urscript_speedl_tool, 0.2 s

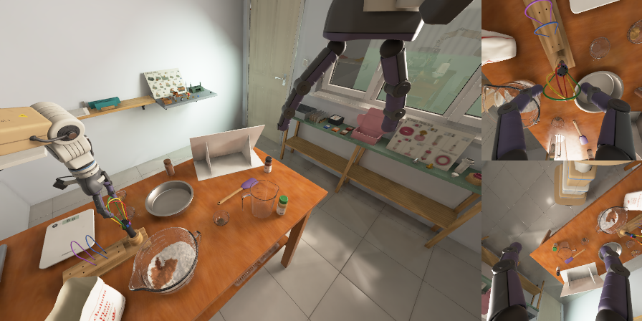R 135 110 229, 0 100 0, -100 0 3, 126, tips 0 -74 146, 0 74 147. L -426 478 371, 1 100 1, -37 0 93, 61, tips 0 39 146, 0 -39 146. Base. Head 1 38. Camera 724, 0 62 79, 100 0 0

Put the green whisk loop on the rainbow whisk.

speedl(in_tool([0.000, 0.000, 0.000, 0.00, 0.00, 0.00]), a=5) # right
rq_move(0) # right
set_thumb([0.000, 0.000, 0.000]) # right
set_index([0.000, 0.000, 0.000]) # right
speedl(in_tool([0.000, 0.000, 0.000, 0.00, 0.00, 0.00]), a=5) # left
rq_move(109) # left
set_thumb([0.000, 0.027, 0.000]) # left
set_index([0.000, -0.027, 0.000]) # left
set_base([0.000, 0.000, 0.00])
set_head([0.00, 0.00])
